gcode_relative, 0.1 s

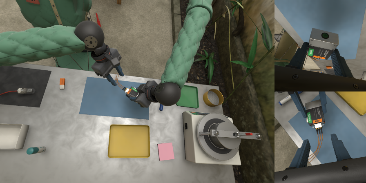R 600 381 167, 29 41 -86, 81 -58 0, 46. L 653 466 104, -29 -41 -87, 81 -59 0, 50. Camera 852 374 693, -33 16 -93, 7 99 14

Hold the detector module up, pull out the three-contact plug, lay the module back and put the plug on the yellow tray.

T1 G91 G1 X2.5 Y5.5 Z-6.0
T2 G91 G1 X-0.4 Y-0.5 Z10.2 A0.0 B0.0 C0.0 S39.9
